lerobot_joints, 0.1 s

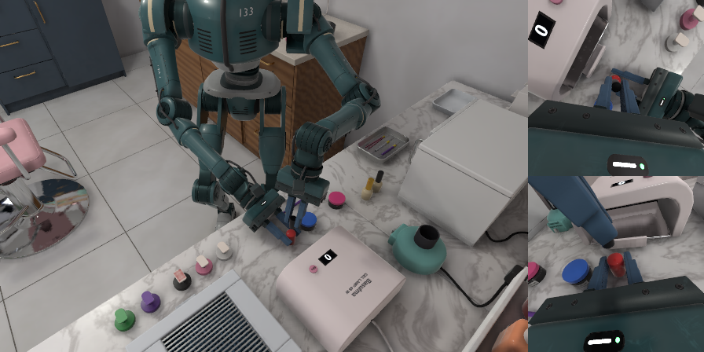R joints 49 -12 -63 41 -107 13 -36, 600 222 26, 53 77 -35, 82 -57 0, 28. L joints 57 35 -48 81 -123 85 6, 599 223 93, 31 -15 -94, -44 -90 0, 16. Torso joints 339. Camera 1078 203 714, -71 -7 -71, -9 100 -1
{"right_j1.pos": 49.4, "right_j2.pos": -12.0, "right_j3.pos": -62.8, "right_j4.pos": 41.1, "right_j5.pos": -107.3, "right_j6.pos": 12.9, "right_j7.pos": -36.5, "right_grip.pos": 26, "left_j1.pos": 57.1, "left_j2.pos": 35.0, "left_j3.pos": -48.3, "left_j4.pos": 81.0, "left_j5.pos": -122.6, "left_j6.pos": 84.8, "left_j7.pos": 6.0, "left_grip.pos": 14, "t1.pos": 339.4}

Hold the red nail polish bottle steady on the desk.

{"right_j1.pos": 49.4, "right_j2.pos": -12.0, "right_j3.pos": -62.8, "right_j4.pos": 41.1, "right_j5.pos": -107.4, "right_j6.pos": 12.9, "right_j7.pos": -36.5, "right_grip.pos": 17, "left_j1.pos": 56.6, "left_j2.pos": 34.8, "left_j3.pos": -48.7, "left_j4.pos": 80.4, "left_j5.pos": -123.0, "left_j6.pos": 83.9, "left_j7.pos": 5.8, "left_grip.pos": 11, "t1.pos": 339.4}
